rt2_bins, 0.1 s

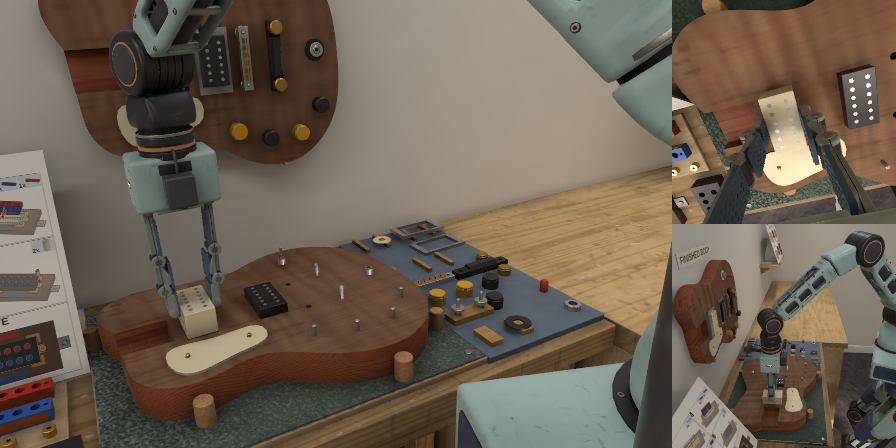R 412 396 97, 1 0 -100, 33 -95 1, 37. Base. Camera -209 281 412, 93 -11 -36, -13 -99 -5

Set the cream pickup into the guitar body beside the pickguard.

0 128 128 125 128 128 128 197 128 128 128
